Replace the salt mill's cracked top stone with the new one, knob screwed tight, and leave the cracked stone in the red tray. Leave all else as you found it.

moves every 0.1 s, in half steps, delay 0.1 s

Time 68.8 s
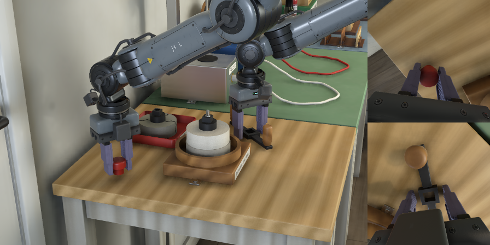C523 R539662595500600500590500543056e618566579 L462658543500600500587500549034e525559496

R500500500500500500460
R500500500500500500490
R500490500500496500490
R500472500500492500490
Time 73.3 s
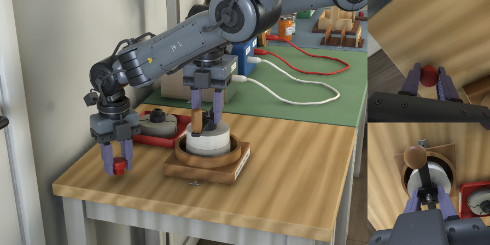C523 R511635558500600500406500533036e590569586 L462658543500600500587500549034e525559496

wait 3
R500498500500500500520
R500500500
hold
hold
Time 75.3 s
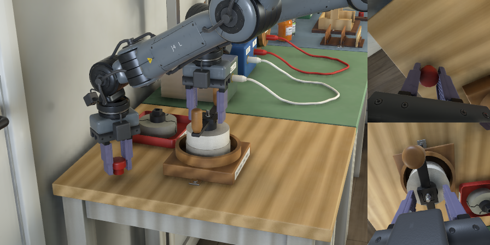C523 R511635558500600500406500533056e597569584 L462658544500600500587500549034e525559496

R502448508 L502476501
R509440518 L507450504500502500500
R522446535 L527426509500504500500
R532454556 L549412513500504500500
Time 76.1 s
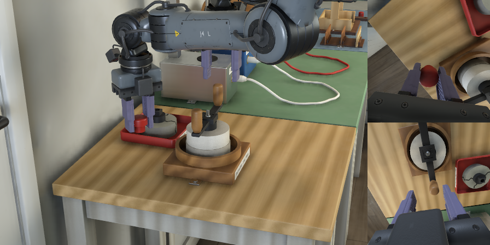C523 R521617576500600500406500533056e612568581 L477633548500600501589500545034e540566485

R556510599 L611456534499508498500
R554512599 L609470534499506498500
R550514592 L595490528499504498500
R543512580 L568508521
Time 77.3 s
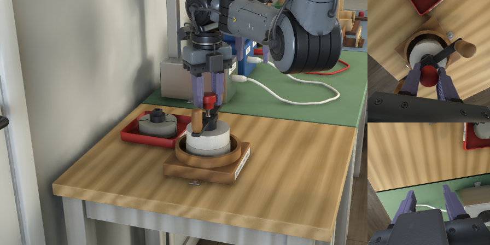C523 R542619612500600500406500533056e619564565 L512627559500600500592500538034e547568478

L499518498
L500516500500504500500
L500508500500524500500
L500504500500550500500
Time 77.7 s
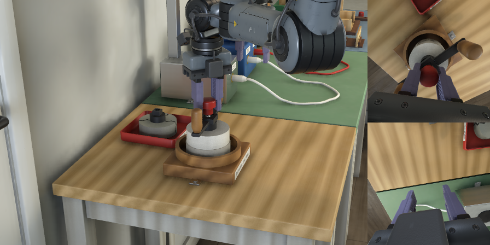C523 R542619612500600500406500533056e619564565 L511630558500600500593500537034e548568478

L500504500500580500500
L500504500500602500500
L498504501500612500500
L498504501500616500500
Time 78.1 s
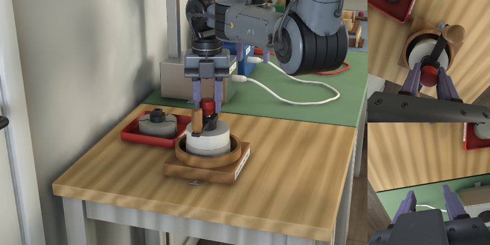C523 R542619612500600500406500533056e619564565 L512630558500600500598500482034e549569477

L498504501500616500500
L496504501500614500500
L496504501500614500500
L496504501500614500500
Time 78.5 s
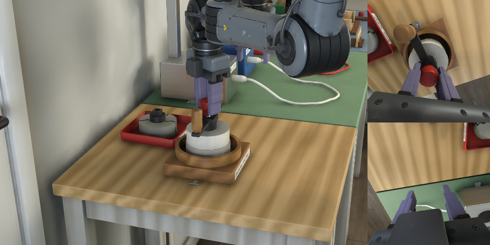C523 R542619612500600500406500533056e619564565 L512630558500600500549500413034e549569476

L497504503500614500500
L497504503500614500500
L495504504500616500500e480496516
L495504505501616502500
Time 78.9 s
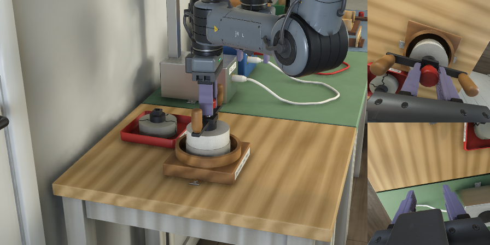C523 R542619612500600500406500533056e619564565 L512630558500600500465500406034e548569477

L495504505501614502500
L497504505500614500500
L498504507502616499500
L498504507502614501500
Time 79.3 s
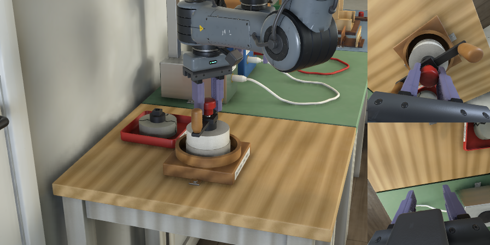C523 R542619612500600500406500533056e619564565 L512630558500600499406500467034e544568481

L498504507502614499500e468494511
L500504506502614499500e479496506
L500504506502616499500e487500499
L500504506500616500500e493500498
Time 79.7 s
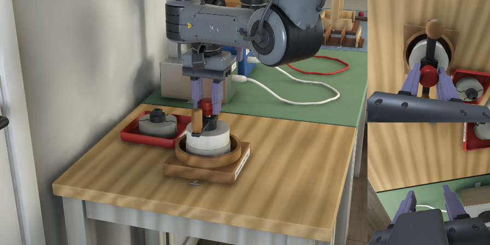C523 R542619612500600500406500533056e619564565 L511630558500600500414500550034e540566484

L502504506500614500500e493500498
L502504506500614500500e491500498
L501504504500616500500e493500498
L501504504500614500500e497500497
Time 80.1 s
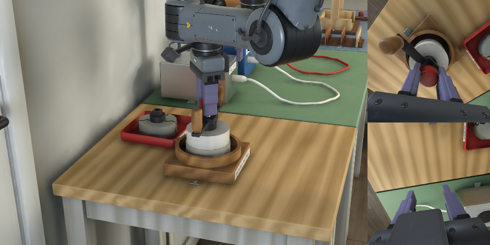C523 R542619612500600500406500533056e619564565 L511630558500600500483500599034e539567484

L501504504500614500500e495498497
L501504502500614500500e496498499
L501504502500616500500e494498500
L501504502500612500500e496500499
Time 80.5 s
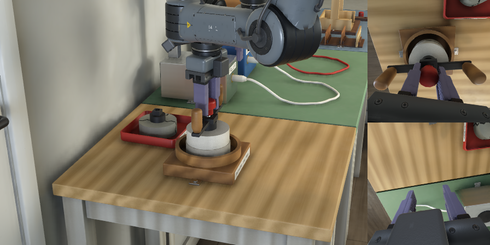C523 R542619612500600500406500533056e619564565 L511630558500600500565500576034e539567484

L501504502500590500500e495498497
L500504500500564500500e495498497
L500504500500536500500
hold
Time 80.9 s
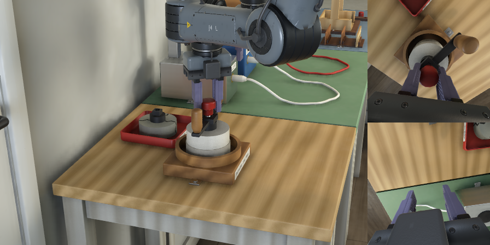C523 R542619612500600500406500533056e619564565 L511630558500600500598500518034e539566484

hold
L500500500
hold
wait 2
L500500500500500500513
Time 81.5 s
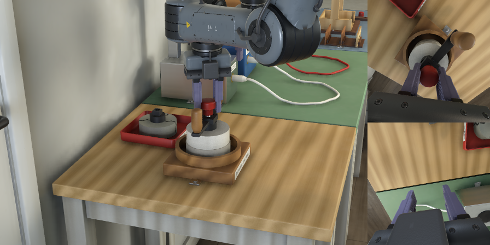C523 R542619612500600500406500533056e619564565 L511630558500600500599500514034e539566484

hold
hold
hold
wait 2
L500500500500498500500
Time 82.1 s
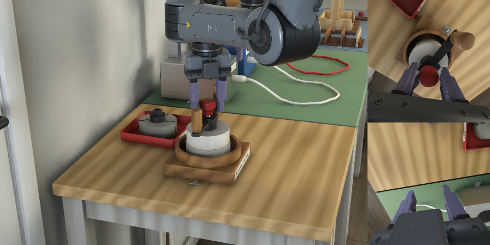C523 R542619612500600500406500533056e619564565 L512630558500600500599500513047e539566484

L500500500500482500500
L500502500500458500500
L500502500500430500500
L500502500500406500500
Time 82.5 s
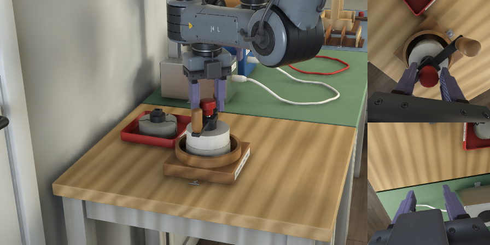C523 R542619612500600500406500533056e619564565 L511630558500600500593500536047e540567483

L500500500500394500500
L500500500500392500500
L500500500500392500500
L500500500500392500500
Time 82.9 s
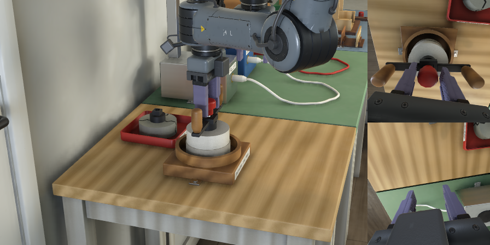C523 R542619612500600500406500533056e619564565 L511631558500600500538500593047e545568480

L500500500501392502500
L500500500501392502500
L500500500500392500500
L500500500500392500500
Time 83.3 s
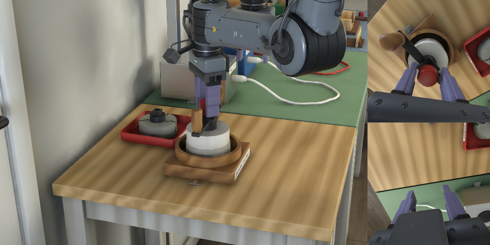C523 R542619612500600500406500533056e619564565 L511631558500600500456500590047e547569477

L500500500500392500500
L500500500500392500500
L500500500500392500500
L500500500500390500500
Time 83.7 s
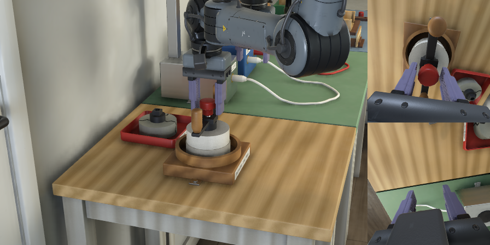C523 R542619612500600500406500533056e619564565 L511631558500600500404500527047e549569476

L500500500500390500500
L500500500500392500500
L498500501500392500500
L498500501500392500500
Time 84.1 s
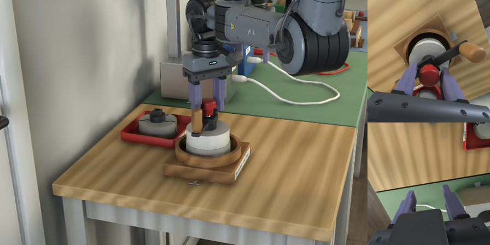C523 R542619612500600500406500533056e619564565 L512631558500600500416500446047e549569477

L500500500500392500500
L500500500498392501500e495496528
L500500500498392501500
L501498502500392500500
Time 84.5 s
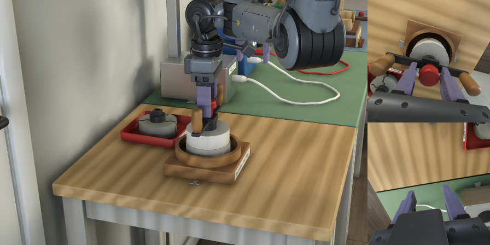C523 R542619612500600500406500533056e619564565 L511631558500600500484500401047e549568481

L500500500500392500500
L500500500500392500500
L500500500500392500500e500496515
L500500500500392500500e496500499
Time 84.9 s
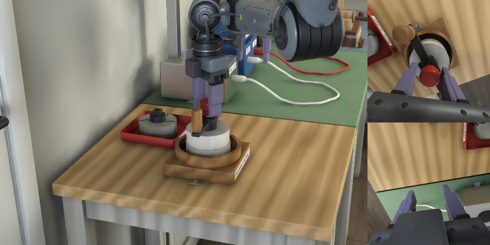C523 R542619612500600500406500533056e619564565 L511630559500600501563500423047e549567488

L499500498500392500500e497500497
L500500500500392500500e499500498
L500502500500410500500e500500500
L499502498500434500500e499500498
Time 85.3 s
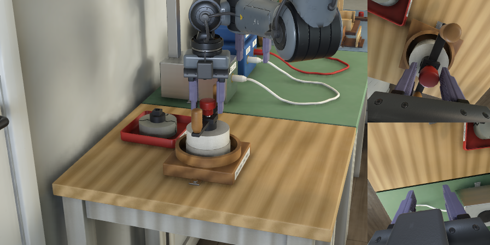C523 R542619612500600500406500533056e619564565 L511630558500600500600500493047e549567488

L500500500500462500500
L500500500500486500500
hold
hold
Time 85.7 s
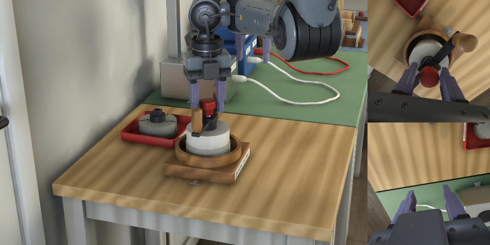C523 R542619612500600500406500533056e619564565 L511631558500600500598500517047e549567488

L500500500500502500460
L500500500500500500460
L500500500500500500460
hold
L500500500500500500460
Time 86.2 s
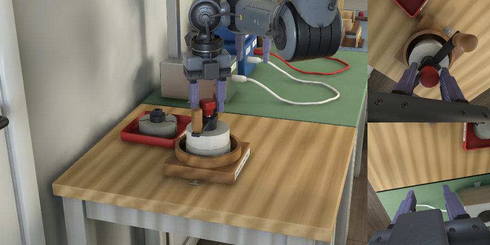C523 R542619612500600500406500533056e619564565 L511631558500600500599500517040e549567488

hold
L500500500500502500500
L500500500500520500500
L500500500500542500500
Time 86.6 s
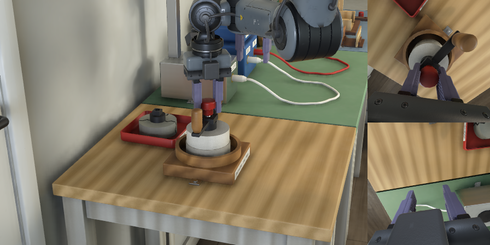C523 R542619612500600500406500533056e619564565 L511631558500600500599500517034e549567488

L498500501500570500500
L498500501500596500500
L498500501500608500500
L498500501500610500500
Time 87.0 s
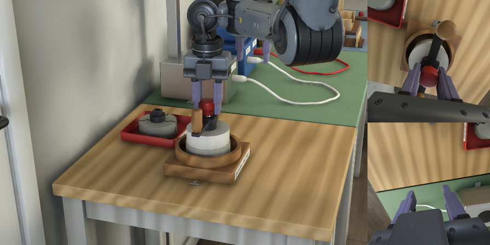C523 R542619612500600500406500533056e619564565 L512631558500600500594500466034e549568484

L498500501500610500500
L496500501500610500500
L496500501500610500500
L496500501501610502500
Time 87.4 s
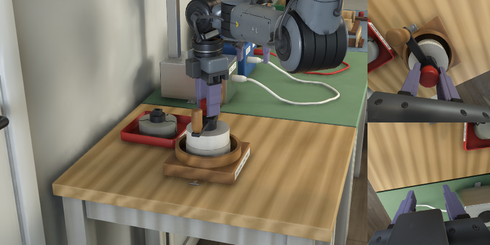C523 R542619612500600500406500533056e619564565 L512631558500600500537500407034e549568479

L497500503501610502500
L495500504501610502500
L495500504501610502500
L495500505501610502500
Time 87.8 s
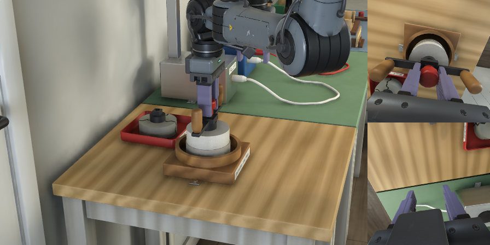C523 R542619612500600500406500533056e619564565 L512631558500600500455500411034e549569476

L495500505501608502500
L497500505500608500500
L498500507500610500500
L498500507502610501500
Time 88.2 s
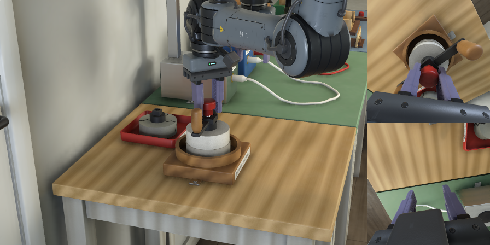C523 R542619612500600500406500533056e619564565 L512631558500600499404500473034e548569476

L498500507502610499500
L500500506500612500500
L500500506502610499500
L500500506502610499500
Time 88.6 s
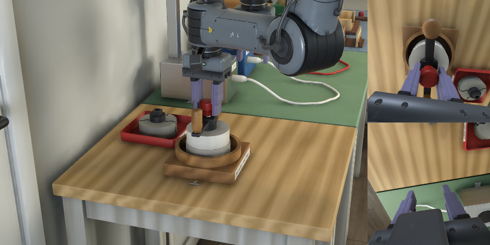C523 R542619612500600500406500533056e619564565 L511631558500600499416500555034e546568478

L502500506500610500500
L502500506500610500500
L501500504500610500500
L501500504500610500500
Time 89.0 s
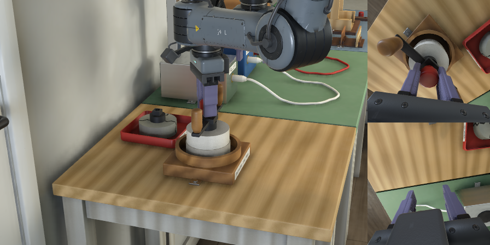C523 R542619612500600500406500533056e619564565 L511631558500600500485500599034e542567482

L501500504500610500500e484494509
L501500502500610500500e498498501
L501500502500610500500e500500500
L501500502500608500500e502500499
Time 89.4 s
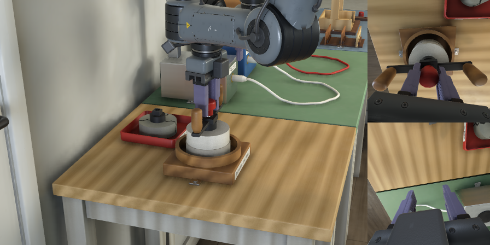C523 R542619612500600500406500533056e619564565 L511631558500600500564500577034e538566483

L501500502500590500500e501500502
L500500500500568500500e501500502
L500500500500540500500
hold
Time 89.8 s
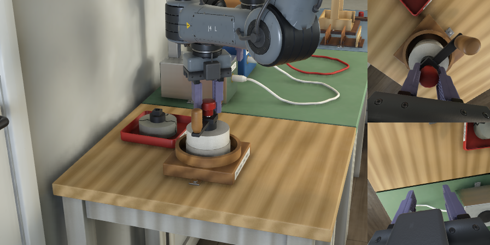C523 R542619612500600500406500533056e619564565 L511631558500600500598500519034e539567484

hold
L500500500500500500512
hold
hold
hold
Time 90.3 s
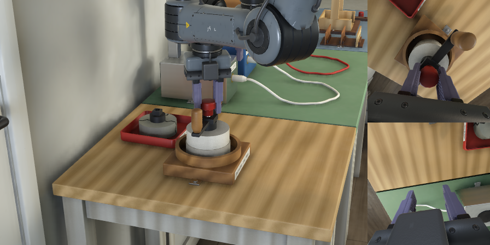C523 R542619612500600500406500533056e619564565 L511631558500600500599500513034e538566484

L500500500500498500500
L500500500500480500500
L500500500500458500500
L500500500500430500500
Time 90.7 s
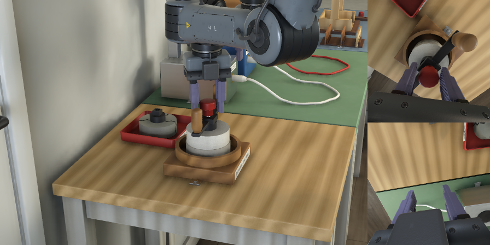C523 R542619612500600500406500533056e619564565 L511631558500600500598500519046e539567483

L500500500500404500500
L500500500500394500500
L500500500500392500500
L500500500501392502500
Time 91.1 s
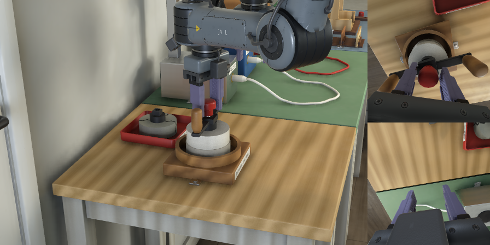C523 R542619612500600500406500533056e619564565 L511631558500600500565500576046e544568481

L500500500501392502500
L500500500500392500500
L500500500500392500500
L500500500500392500500
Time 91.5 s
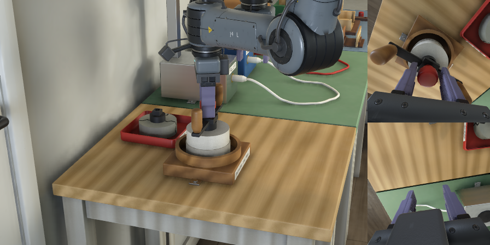C523 R542619612500600500406500533056e619564565 L511631558500600500486500599046e547569478

L500500500500392500500
L500500500501392502500
L500500500501392502500
L500500500500392500500
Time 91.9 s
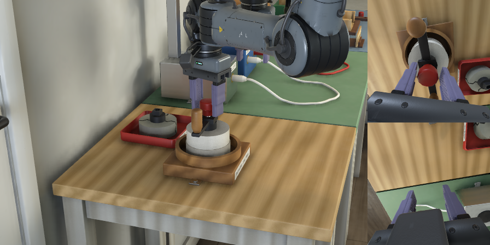C523 R542619612500600500406500533056e619564565 L511631558500600500417500556046e548569476

L500500500500392500500
L500500500500392500500
L500500500500392500500
L499498502500392500500
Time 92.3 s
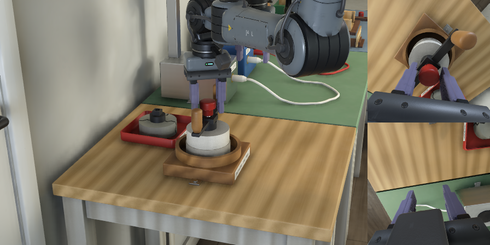C523 R542619612500600500406500533056e619564565 L511631558500600500403500475046e549569476

L499498502500392500500e498496523
L500500500500392500500
L502502499500390500500
L499502498500390500500
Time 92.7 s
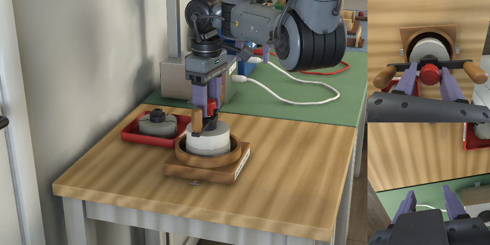C523 R542619612500600500406500533056e619564565 L511631559500600500454500411046e549568481

L500500500500392500500
L500498500498392501500
L500498500498392501500e499494525
L498500501500392500500e501498512
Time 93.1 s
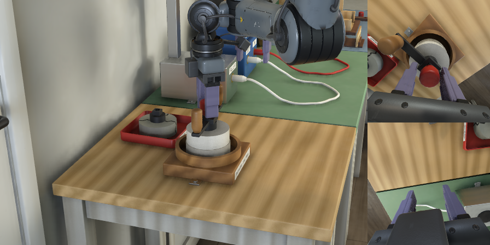C523 R542619612500600500406500533056e619564565 L512631558500600500536500407046e549567487

L499502498500392500500e501500502
L502500499500392500500e499500498
L500500500500392500500e499500498
L500500500500410500500e500500500
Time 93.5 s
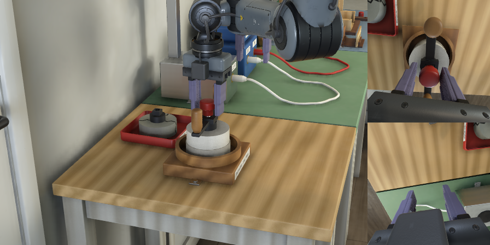C523 R542619612500600500406500533056e619564565 L511631558500600500593500464046e549566488

L500500500500434500500e500500500
L500500500500462500500
L500500500500486500500
hold
